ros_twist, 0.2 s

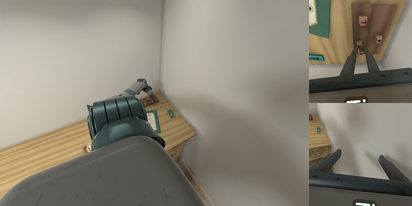R 529 -141 641, 60 57 -57, 79 -52 31, 128. L 409 839 66, 42 9 -90, -23 97 -1, 30. Base. Head 66 46. Camera 87 75 849, 28 63 -72, 91 -41 0

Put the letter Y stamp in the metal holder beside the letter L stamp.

right_twist: {linear: {x: 0.000, y: 0.000, z: 0.000}, angular: {x: 0.00, y: 0.00, z: 0.00}}
right_gripper: {position: 0.128}
left_twist: {linear: {x: 0.003, y: -0.001, z: -0.064}, angular: {x: 0.00, y: 0.00, z: 0.00}}
left_gripper: {position: 0.030}
cmd_vel: {linear: {x: 0.000, y: 0.000}, angular: {z: 0.00}}
head: {pan: 0.00, tilt: 0.00}
